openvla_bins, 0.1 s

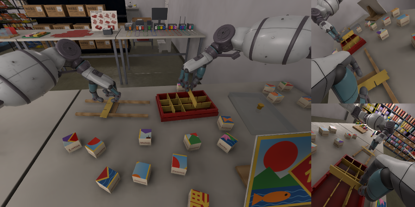R 163 -80 642, -8 79 60, -99 2 -16, 0, tips 22 47 153, 31 64 154, 6 63 155. L -231 -9 628, 0 77 64, -100 -2 2, 20, tips 24 -30 134, 25 -86 136, 9 -55 92. Base. Camera 429, 0 -77 -63

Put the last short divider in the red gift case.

128 128 128 128 128 128 1 128 128 128 128 128 128 128 128 128 128 128 128 128 128 128 43 128 128 128 128 128 128 128 128 128 128 128 128
